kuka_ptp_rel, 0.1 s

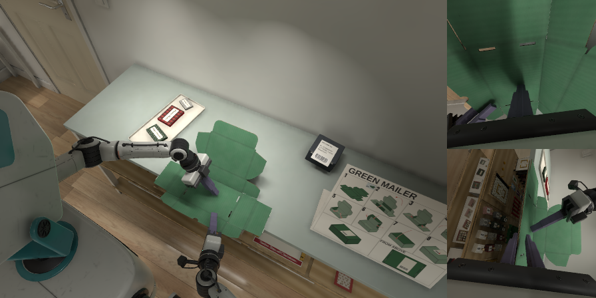R joints 28 60 -89 126 -42 -45 15, 401 -124 822, 79 42 -45, 48 3 87, 21. L joints 58 15 -73 78 72 -63 150, 498 -71 822, 6 -50 -86, 99 11 1, 0. Torso joints 388. Base. Camera 131 -315 1776, 49 28 -83, 51 -86 2

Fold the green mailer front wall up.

R: PTP_REL {A1 3.92, A2 0.63, A3 -0.48, A4 1.64, A5 10.18, A6 0.14, A7 -4.26}
R: GRIP(19.8)
L: GRIP(0.5)
